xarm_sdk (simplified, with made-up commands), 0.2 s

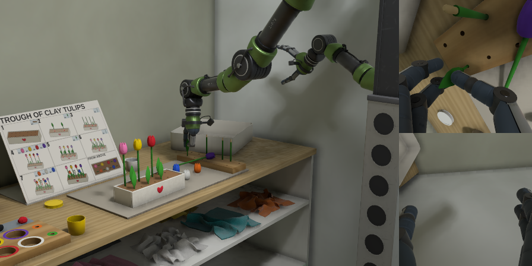R 572 -254 372, 99 -7 -12, 12 0 99, 126, tips 0 -75 146, 12 74 147, -12 74 147. L 670 182 72, 38 -18 -91, -79 44 -42, 2, tips 0 -9 137, 12 -37 147, -12 -19 149. Base. Camera -872 1472 611, 73 -64 -23, -66 -75 0
right.set_servo_cartesian([572.0, -253.5, 372.1, 96.9, 0.3, 86.0])
right.set_gripper_position(850)
right.move_thumb(0.0, -74.9, 145.6)
right.move_index(11.5, 73.7, 146.7)
right.move_middle(-11.5, 73.7, 146.7)
left.set_servo_cartesian([670.5, 182.4, 72.5, -155.3, 1.6, -118.4])
left.set_gripper_position(11)
left.move_thumb(0.0, -9.2, 136.6)
left.move_index(11.5, -36.7, 146.5)
left.move_middle(-11.5, -19.0, 149.1)
base.move(0.0, 0.0, 0.0)

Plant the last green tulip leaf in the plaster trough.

right.set_servo_cartesian([571.8, -253.5, 372.2, 96.9, 0.2, 86.0])
right.move_thumb(0.0, -74.8, 145.6)
right.move_index(11.5, 73.6, 146.8)
right.move_middle(-11.5, 73.6, 146.8)
left.set_servo_cartesian([668.9, 183.1, 80.6, -153.6, 0.6, -118.4])
left.set_gripper_position(0)
left.move_thumb(0.0, -15.5, 132.6)
left.move_index(11.5, -36.3, 146.5)
left.move_middle(-11.5, -2.8, 143.7)
